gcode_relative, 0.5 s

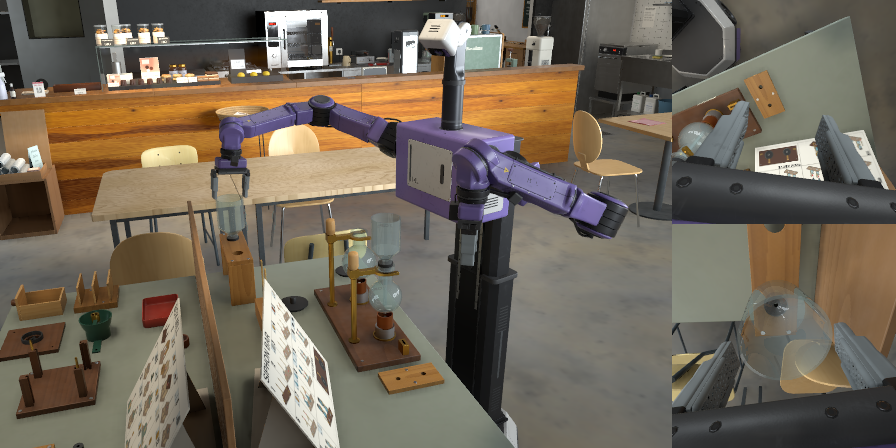R 566 -488 315, 11 -1 -99, 99 -6 11, 94. L 358 419 385, 0 0 -100, 74 67 0, 66. Base. Camera 1216 1296 917, -48 -80 -36, -86 52 -2

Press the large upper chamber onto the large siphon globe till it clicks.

T1 G91 G1 X1.4 Y-0.1 Z-24.4 A0.3 B6.5 C0.0 S94.0
